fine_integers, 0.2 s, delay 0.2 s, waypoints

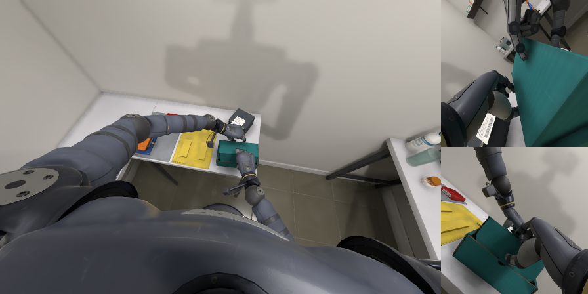R 413 -6 114, 57 21 -79, 75 27 61, 27, tips 15 18 124, 15 76 126, 6 43 74, -10 40 66, -22 39 59. L 529 0 63, 18 -30 -94, -1 95 -31, 21, tips 15 -21 124, 15 -72 125, 7 -43 74, -10 -40 66, -21 -39 60. Base. Head 12 62. Camera 112 14 767, 45 10 -89, 21 -98 0
41276,-578,11438,15382,21911,7484,2706,1470,1761,12440,1540,7605,12563,632,4329,7430,-988,4021,6614,-2160,3933,5934,52906,-20,6350,-517,29265,-4593,2139,1463,-2130,12408,1500,-7198,12527,656,-4339,7408,-967,-4012,6621,-2094,-3895,5968,0,0,0,2140,10892

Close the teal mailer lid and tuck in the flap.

40415,-783,10414,16099,23030,5784,2387,1450,1897,12436,1540,7426,12559,612,4346,7473,-993,4034,6544,-2132,3933,6007,52894,-62,6321,-507,29264,-4592,2108,1486,-2126,12409,1516,-7247,12522,652,-4339,7417,-970,-4018,6618,-2071,-3888,5973,-1,1,-7,2135,10890
